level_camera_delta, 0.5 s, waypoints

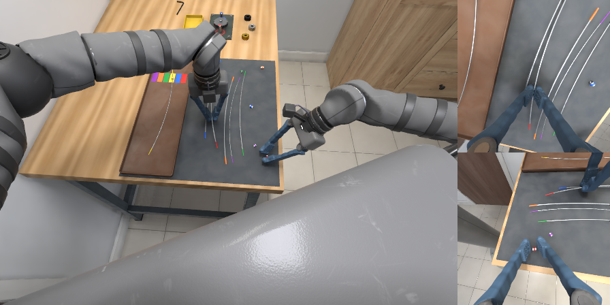R 110 587 301, -62 78 -12, -19 0 98, 15. L -53 578 435, 0 100 2, 99 0 11, 1. Camera 605, 0 89 47, 100 0 0

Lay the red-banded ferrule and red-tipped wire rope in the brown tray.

R499497500500500500492 L500500500500500500499
